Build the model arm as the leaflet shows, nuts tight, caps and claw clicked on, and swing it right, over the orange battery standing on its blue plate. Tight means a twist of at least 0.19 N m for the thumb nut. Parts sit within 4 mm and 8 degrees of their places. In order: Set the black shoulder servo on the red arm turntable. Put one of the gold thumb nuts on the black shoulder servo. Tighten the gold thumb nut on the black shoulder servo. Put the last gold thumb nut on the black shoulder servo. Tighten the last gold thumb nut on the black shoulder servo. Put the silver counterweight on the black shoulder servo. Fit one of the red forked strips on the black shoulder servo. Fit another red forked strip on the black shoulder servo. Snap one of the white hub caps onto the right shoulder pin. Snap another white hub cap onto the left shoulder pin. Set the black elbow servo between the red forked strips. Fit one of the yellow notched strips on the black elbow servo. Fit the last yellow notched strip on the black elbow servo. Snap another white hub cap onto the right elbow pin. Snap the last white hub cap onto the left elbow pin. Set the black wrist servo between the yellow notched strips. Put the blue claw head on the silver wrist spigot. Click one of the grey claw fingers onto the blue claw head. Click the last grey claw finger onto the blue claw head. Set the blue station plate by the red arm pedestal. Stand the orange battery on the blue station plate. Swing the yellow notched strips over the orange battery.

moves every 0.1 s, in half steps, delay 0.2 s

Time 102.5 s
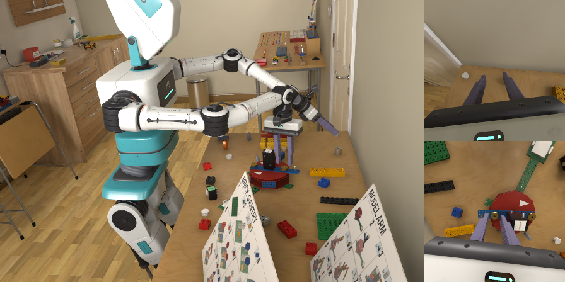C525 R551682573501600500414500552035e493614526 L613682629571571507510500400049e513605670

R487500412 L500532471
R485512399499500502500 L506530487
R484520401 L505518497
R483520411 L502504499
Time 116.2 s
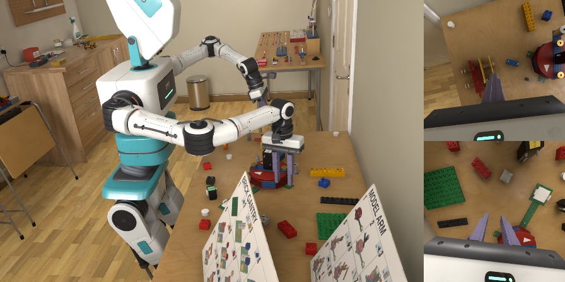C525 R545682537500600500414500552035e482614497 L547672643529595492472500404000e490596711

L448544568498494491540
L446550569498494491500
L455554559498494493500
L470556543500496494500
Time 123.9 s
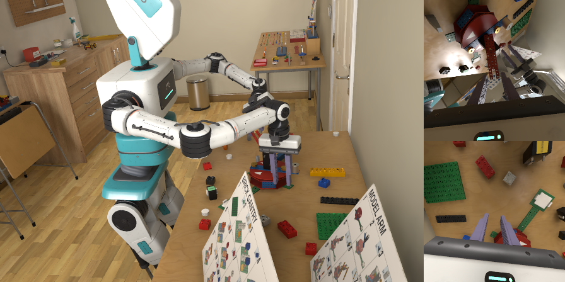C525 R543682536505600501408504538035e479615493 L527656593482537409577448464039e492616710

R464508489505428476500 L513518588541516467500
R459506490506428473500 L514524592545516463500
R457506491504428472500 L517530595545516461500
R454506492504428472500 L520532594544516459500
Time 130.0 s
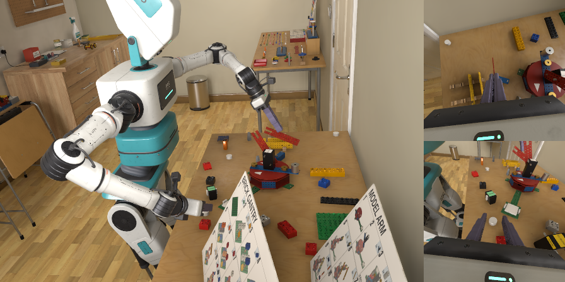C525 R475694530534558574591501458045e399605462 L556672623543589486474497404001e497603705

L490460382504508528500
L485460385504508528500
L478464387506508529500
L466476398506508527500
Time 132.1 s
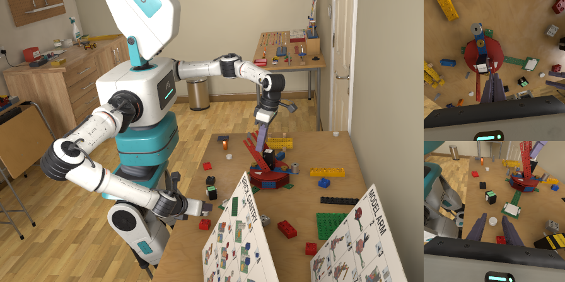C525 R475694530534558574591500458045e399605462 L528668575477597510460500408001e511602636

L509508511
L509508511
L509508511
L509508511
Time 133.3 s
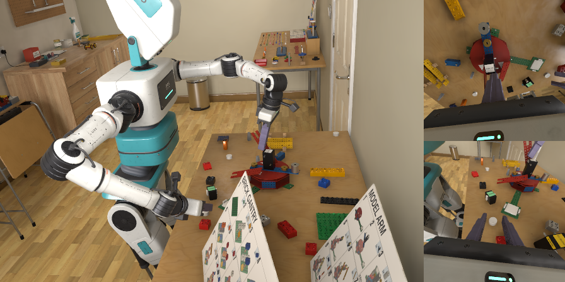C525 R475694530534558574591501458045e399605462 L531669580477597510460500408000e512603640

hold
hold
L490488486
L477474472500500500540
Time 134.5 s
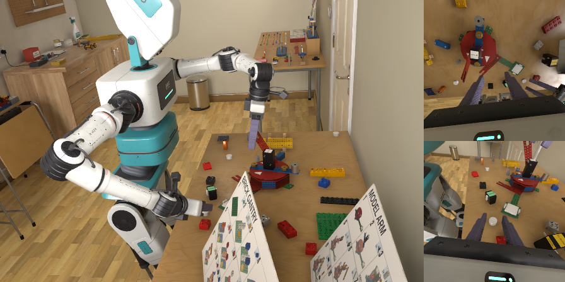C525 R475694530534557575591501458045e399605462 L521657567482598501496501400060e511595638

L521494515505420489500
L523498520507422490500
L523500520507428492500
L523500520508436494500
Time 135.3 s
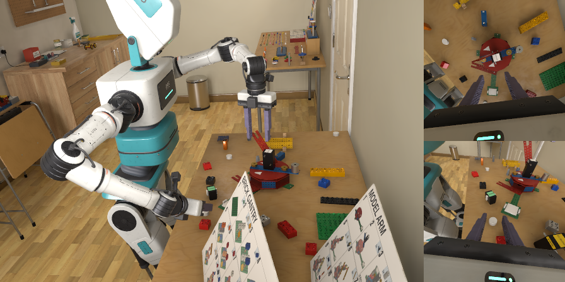C525 R475694530534558575591501458045e399605462 L529655572499600499587500451060e511587646

L500500500
hold
L499498502
L503482511
L507466525
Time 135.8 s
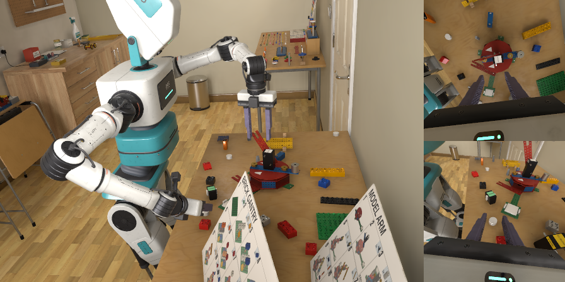C525 R475694530534558575591501458045e399605462 L529655573500600500591500459060e511587646

L513464548
L519474568
L526496587
L528520600
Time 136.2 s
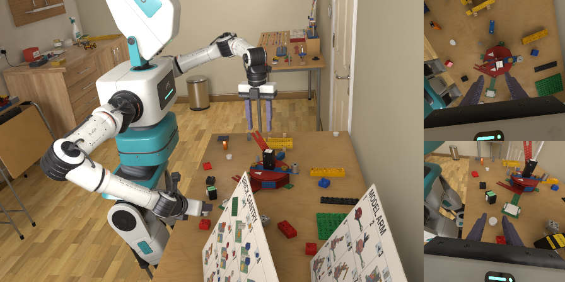C525 R475694530534557575591501458045e399605462 L531648581500600500591500459060e510584651

L531542605
L531552605
L528560607
L529562605
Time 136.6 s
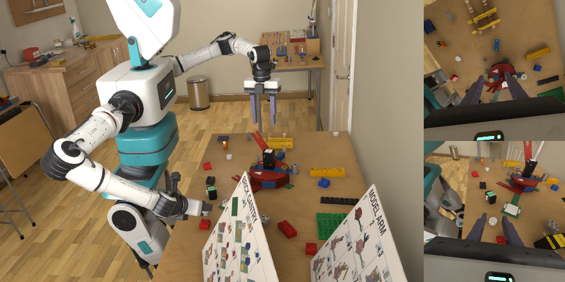C525 R475694530534557575591501458045e399605462 L538654603500600499591500459060e510587670

L529562605
L529560603
L531558605e471524560
L531556605e472520552
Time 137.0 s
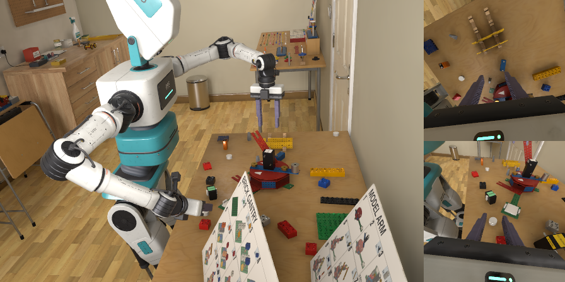C525 R475694530534557575591501458045e399605462 L544668626500600499591500459060e506595689

L528546600
L525538591
L520528571
L514518550
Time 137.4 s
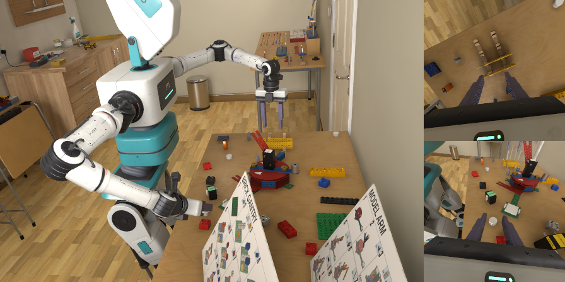C525 R475694530534558574591500458045e399605462 L551679649499600499591500459060e500600701

L509508526
hold
hold
hold
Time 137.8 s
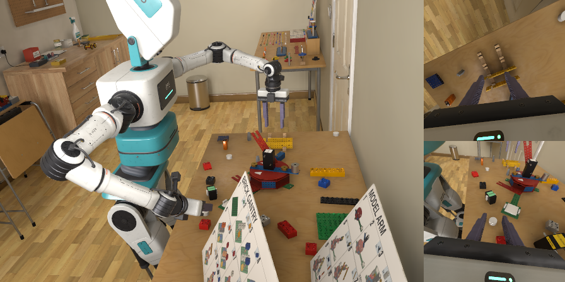C525 R475694530534558574591500458045e399605462 L554683658500600500591500459060e497602705

hold
R505498504500504506500
R512496510500508513500 L500500500
R521492515499510516500
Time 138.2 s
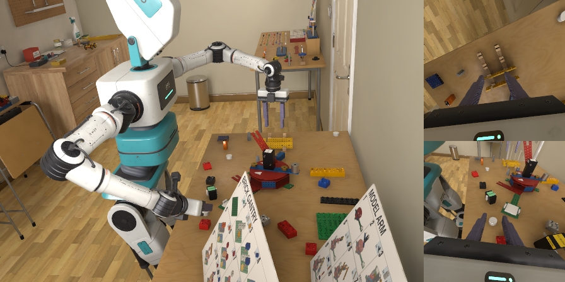C525 R475694530534558574591501458045e399605462 L554682658500600500591500459060e497602705

R524490518500514521500
R527490523501518525500
R528490523500518527500
R528490525500520529500
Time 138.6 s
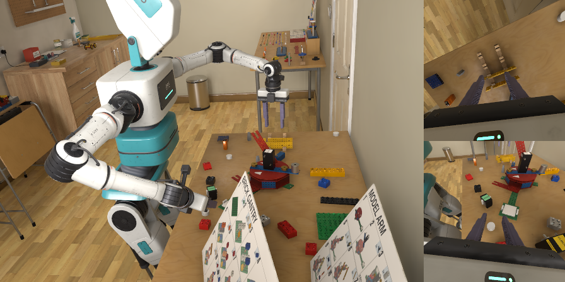C525 R479693533532563571585514450045e401606461 L554682658500600500591500459060e497602705

R528490525500522529500
R527490527498522527500
R527492527498524527500
R529492530498526529500
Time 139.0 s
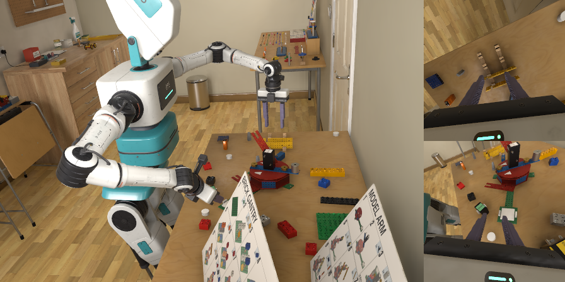C525 R486690539528569566572531438045e407610460 L554682658500600500591500459060e497602705

R529494530496528528500
R527496533493530529500
R528496538493532529500
R528498540491536531500
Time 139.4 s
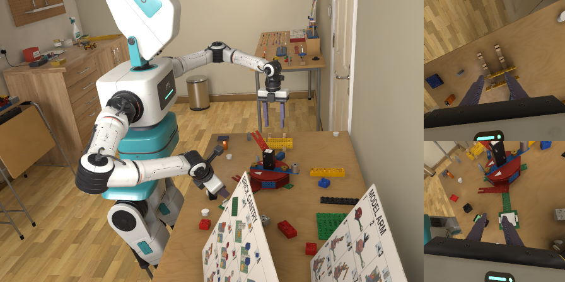C525 R492689545525577559550542424045e417616460 L554682658500600500591500459060e497602705

R526502544491540531500e591524523
R525506547489544530500
R522510551487546529500
R521510556485552529500
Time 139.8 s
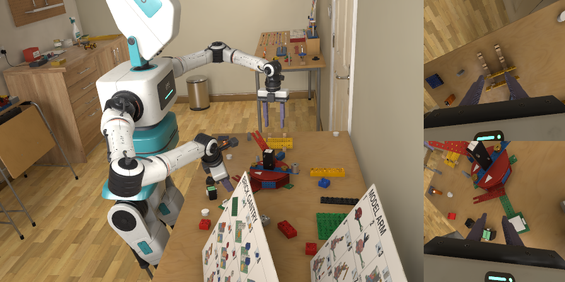C525 R498689555521586547517544412045e435622464 L554682658500600500591500459060e497602705

R519512560482556530500
R514514565481562530500
R511516568479566527500
R510516570480566525500
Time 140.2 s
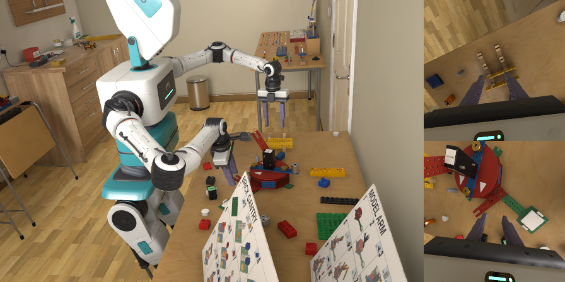C525 R503691568515595528471531410045e460628477 L554682658500600500591500459060e497602705

R506514569480566523500
R500510561482558519500e557502609
R499508550483548514500
R501512532489532509500
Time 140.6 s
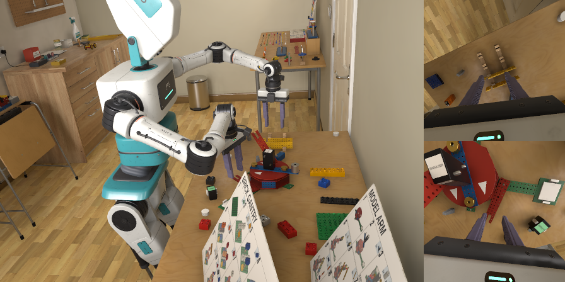C525 R505695583505600507427509433045e480633502 L554682658500600500591500459060e497602705

R499516516496516505500
R500510506
R499504502
R500500500500500500500
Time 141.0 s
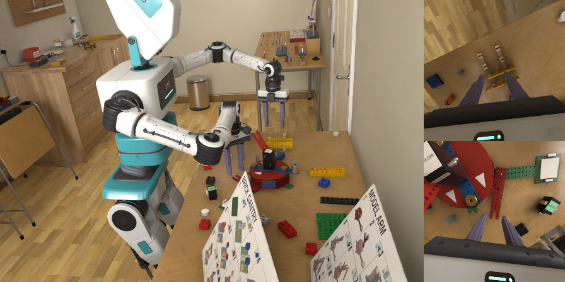C525 R505697589499600500414499449045e486633516 L554682658500600500591500459060e497602705

hold
hold
R500514500
R500526500502498501500
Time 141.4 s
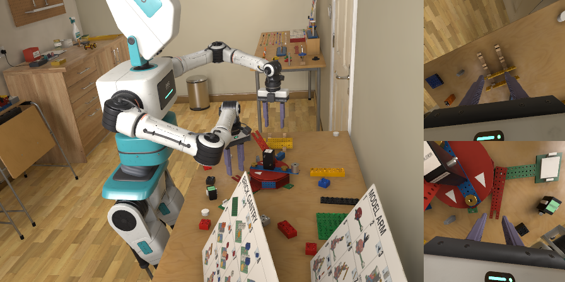C525 R505697589499600500414499449045e486634517 L554682658500600500591500459060e497602705

R500528500
R500524500
R500514500
hold
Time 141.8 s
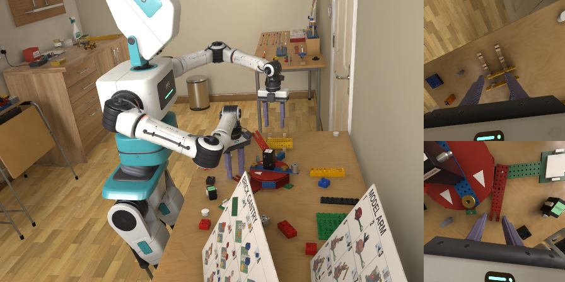C525 R505702589499600500414499448045e485636516 L554682658500600500591500459060e497602705

hold
R500500500500500500494
hold
R500502500
R500502500500500500494
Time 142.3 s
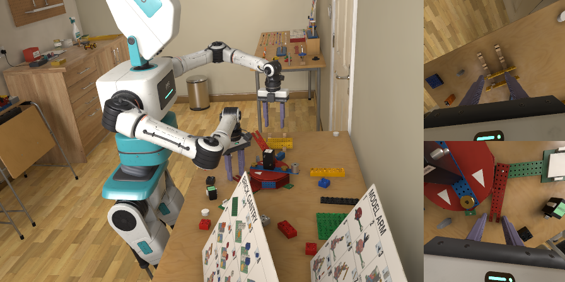C525 R505704589499600500414499448044e485636516 L554682658500600500591500459060e497602705

hold
R500500500500500500494
hold
R500500500500500500494
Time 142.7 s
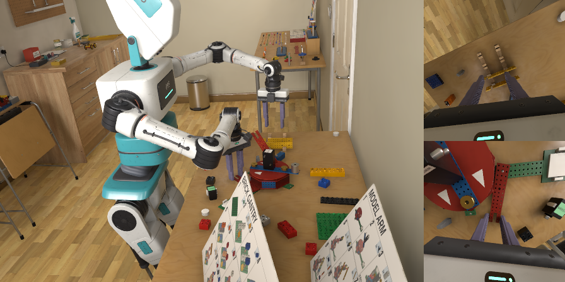C525 R505704589499600500414499448030e485636516 L554682658500600500591500459060e497602705

hold
R500500500500500500494
R498498499
R497480497
R492460493502500499500
R479444487515504500500
R465434477527506500500
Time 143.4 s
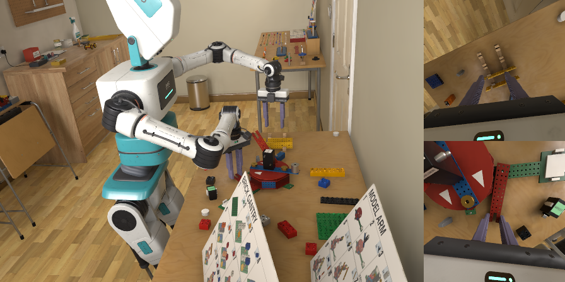C525 R504701588499600501414500448029e485636516 L554682658500600500591500459060e497602705

R452426465535508500500
R446422457539510501500
R449426453542510500500
R456430453542510500500
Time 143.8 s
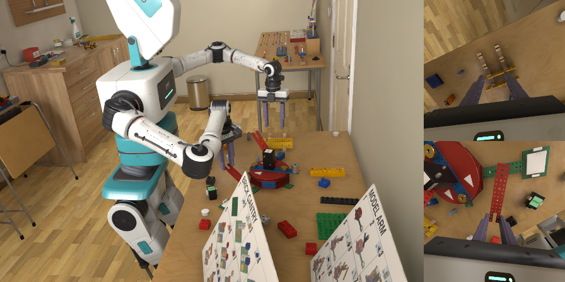C525 R496685582502597523412512454029e478634499 L554682658500600500591500459060e497602705

R467434459544510499500
R478438462545510497500
R491444466548510494500
R505448470550512492500
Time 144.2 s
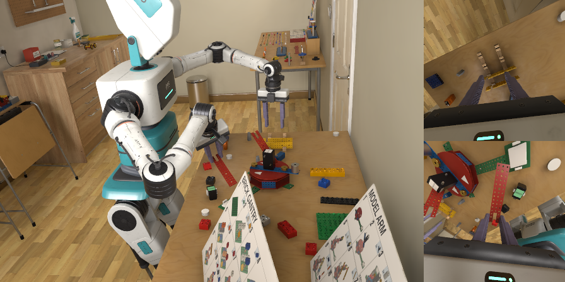C525 R487670572506585553409527468029e454632474 L554682658500600500591500459060e497602705

R523456478551512490500
R540466485551514490500
R558476495550514488500
R572484503548514485500
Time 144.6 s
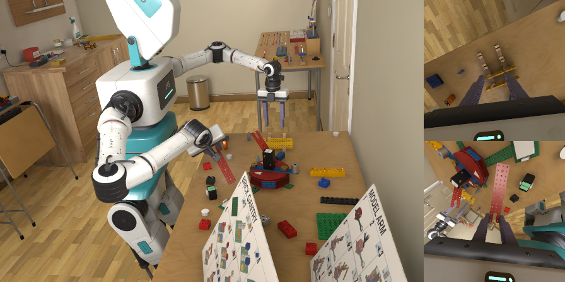C525 R490659567517559579409541489029e425624462 L554682658500600500591500459060e497602705

R583494515546514485500
R592502526546514485500
R590506536542512486500
R580508541536510486500
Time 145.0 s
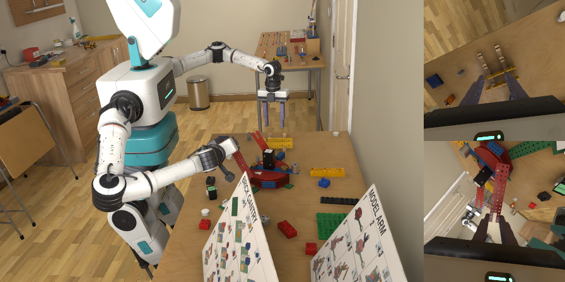C525 R506657568530524592414549515029e422632464 L554682658500600500591500459060e497602705

R557504540524508489500
R533500535514506494500
R512498522507504498500
R502500509
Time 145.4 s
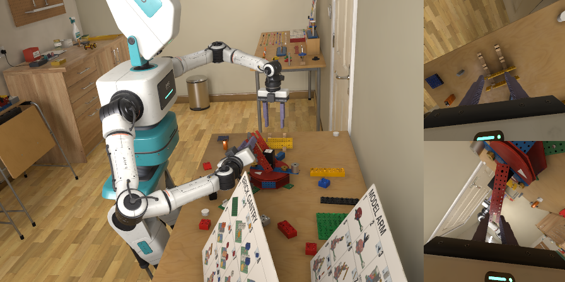C525 R522658576537498593421551533029e429655478 L554682658500600500591500459060e497602705

hold
hold
R500498500501498498500
hold
R499500502500498500500
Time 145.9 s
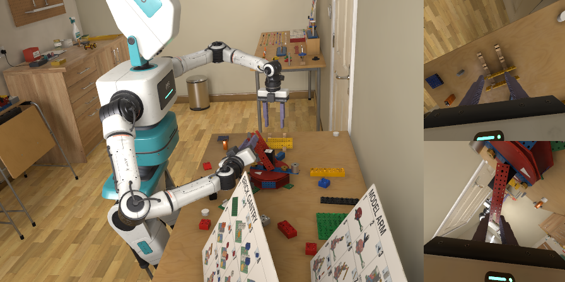C525 R523658578539497592421551535029e430657480 L554682658500600500591500459060e497602705

R501500504
R504500507
R505502510
R503500509
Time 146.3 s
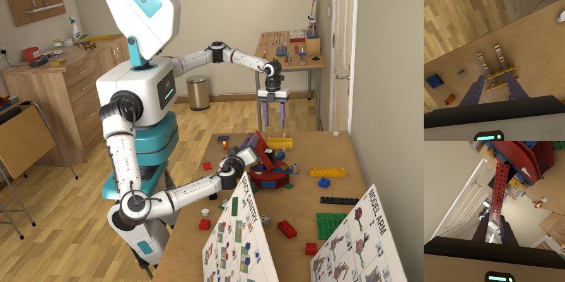C525 R523658579537496593421551534029e431658481 L554682658500600500591500459060e497602705

R503500509
R503500509
R503500509
R505500512
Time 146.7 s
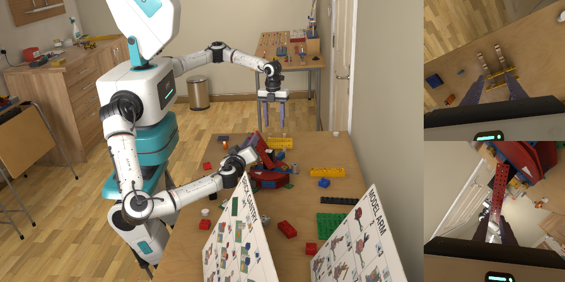C525 R524658581538497593421551534029e432658482 L554682658500600500591500459060e497602705

R505500512
R503500509
hold
hold
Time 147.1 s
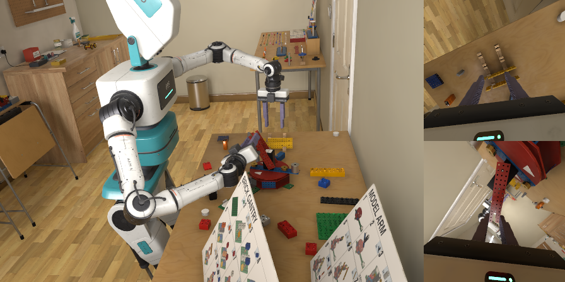C525 R524658582538497593421551534029e434658482 L554682658500600500591500459060e497602705

hold
R499498502502498499510
R500500500
hold
hold
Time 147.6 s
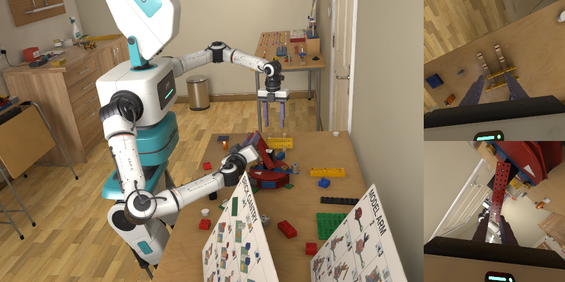C525 R525658583537496593421551534029e434659483 L554682658500600500591500459060e497602705

hold
hold
hold
hold
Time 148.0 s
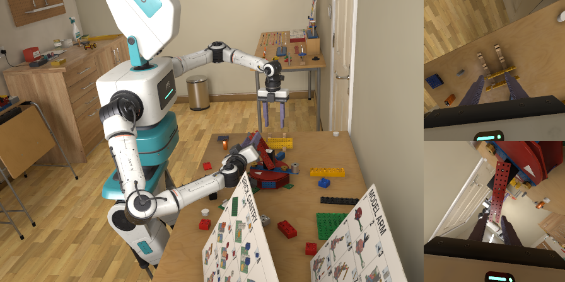C525 R525658583537496593421551534039e434659483 L554682658500600500591500459060e497602705

R493500483498500499500 L520502504507508496500
R480504469496498499500 L543504509515516492494
R466514469489492497500 L563506513520526489500
R451522475478484491506 L581506516526534485500
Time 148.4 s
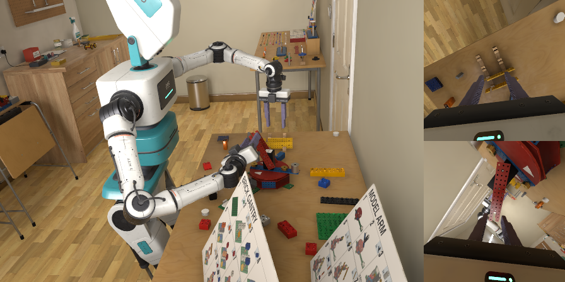C525 R523658580537497593421552533039e433659482 L557683659502600504589500455060e498602704

R431524473467476486500 L595506518530540478500
R413522463458468481500 L606504517532544472494
R404520452454464478500 L607502518531544468500
R405518442454464473500 L608502516527544466496e511504476
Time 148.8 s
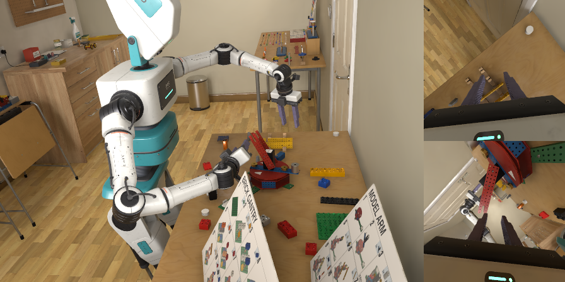C525 R510663574524513596423563510045e429650475 L576684662518596520574500433048e504602694

R408520432454462467500 L605506513523544465500
R414522424455460463500 L603506510520544462500
R424524419458460460500 L600512509516544461500
R434528413459458456500 L594514506514544462500
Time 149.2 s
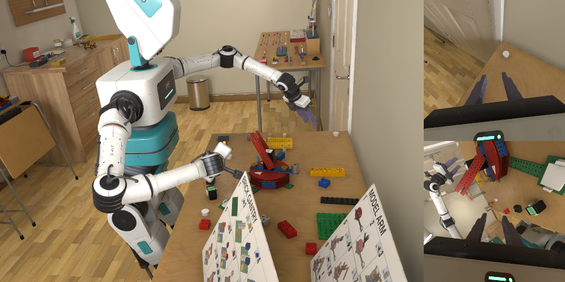C525 R490667560505544590442574467045e422633465 L599685665549583527548500412044e507604687

R446530410463456451500 L580522503510538466500
R458532412466456446500 L567528499507534469500
R471534418469456443500 L547532497503524476500
R482534428474456442500 L529532500500514485500
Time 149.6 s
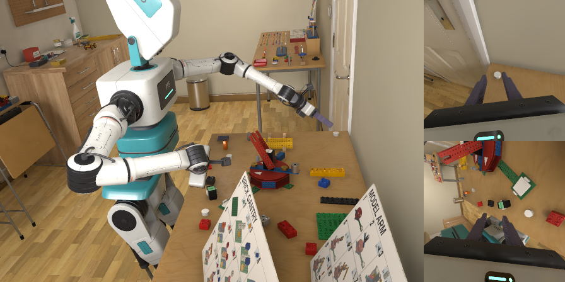C525 R476673541500569572485572432045e411615461 L619689666575565515520501402044e508612687

R493534439480458442500 L515520500500508494500
R499532454486460443500
R502528467490464445500
R504526480493466448500
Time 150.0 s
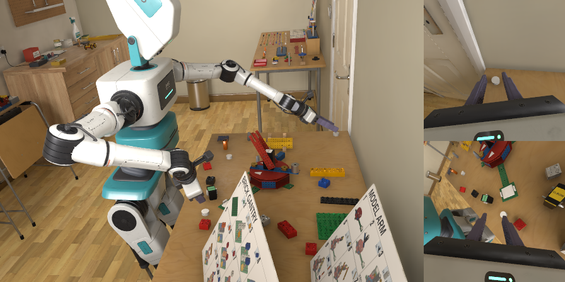C525 R473681526512579561537553424045e402595462 L624694666581558508510500400044e507620685

R504526493496468453500
R504526499501470456500
R504524507503470457500
R502522515504472459500
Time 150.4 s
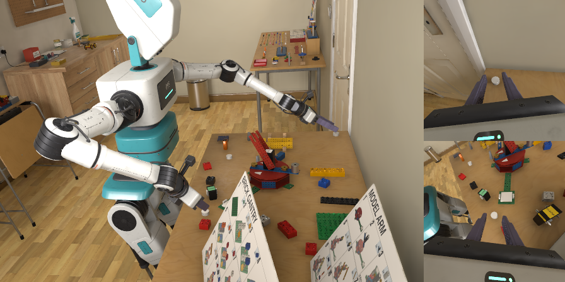C525 R473687523526574562571529436045e398591464 L624694666581558508510500400044e507620685

R502518521505476464500
R503516524505480468500
R503516524504484478500
R504516520504488487500
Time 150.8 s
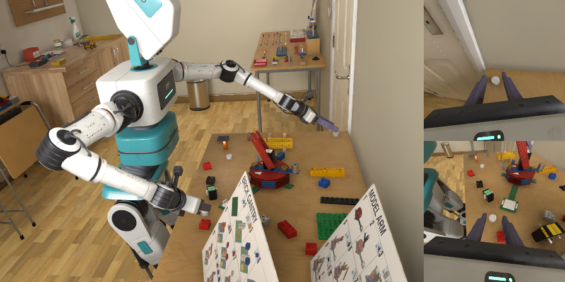C525 R474691526533562571588507452045e398598463 L624694666581558508510500400044e507620685

R502510513502494492500
hold
hold
hold
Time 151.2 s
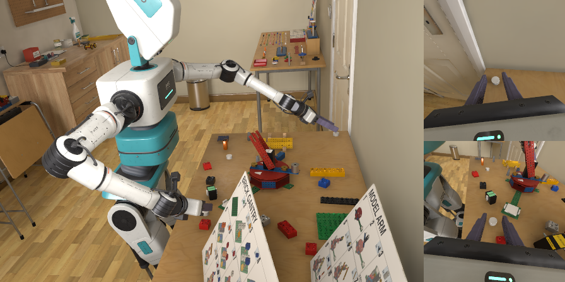C525 R475694530534557575591500459045e401603462 L624694666581558508510500400044e507620685

R502514507
R504528514501500502500
R504532514
R505528512
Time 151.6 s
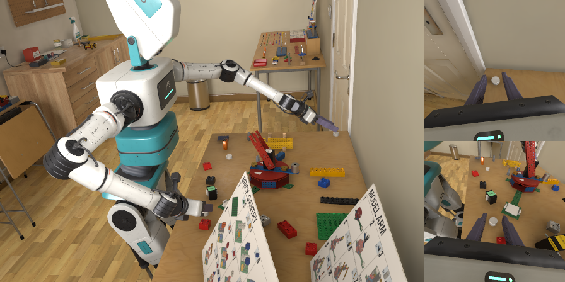C525 R475696531534557575591500459045e402604461 L624694666581558508510500400044e507620685

R502516507
hold
hold
hold
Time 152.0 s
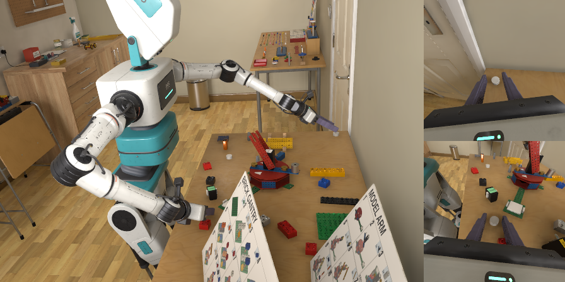C525 R476701533533557575591501459045e405609461 L624694666581558508510500400044e507620685

R502500501500500500494
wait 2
R500500500500500500494
R500500500500500500494
R500500500500500500494
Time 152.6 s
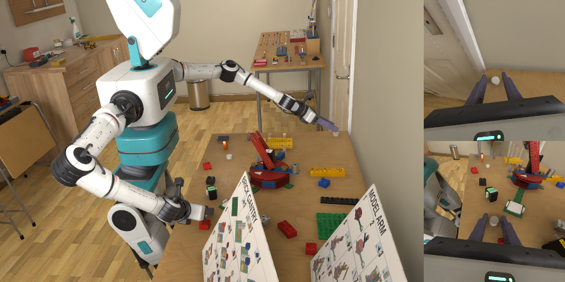C525 R476701533533557575591501459035e405609461 L624694666581558508510500400044e507620685

R500500500500500500494
R500500500500500500494
R500500500500500500494
hold
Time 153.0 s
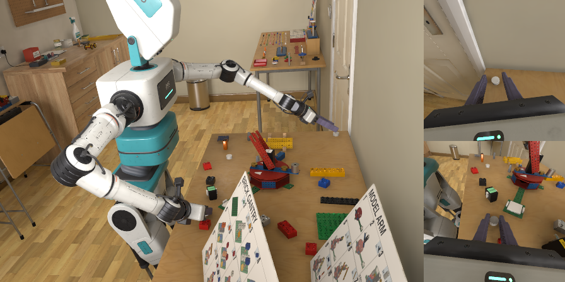C525 R476701533533557575591501459027e405609461 L624694666581558508510500400044e507620685

R500492500499498498494
R502480501497496497500
R507476504495490490500
R514482510489478480500
R522482517484466470500
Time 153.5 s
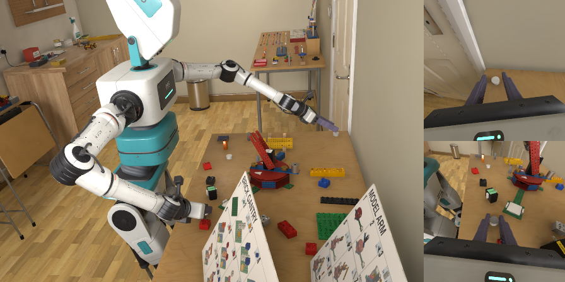C525 R476699533533558575592499460026e404608461 L624694666581558508510500400044e507620685

R531480522479456460500
R536478526472450454500
R536476526471448451500
R538478526469448451500
